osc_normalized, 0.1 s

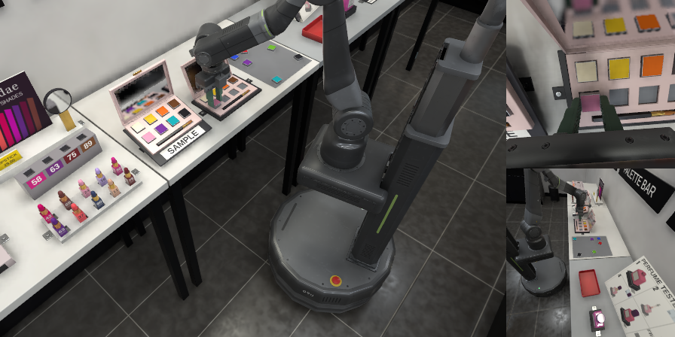R 496 97 893, 0 0 -100, -24 -97 0, 28. Camera -49 921 1708, 28 -58 -77, -89 -45 1

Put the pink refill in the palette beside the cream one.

[0.003, 0.008, -0.004, 0.000, 0.000, 0.000, 0.53]
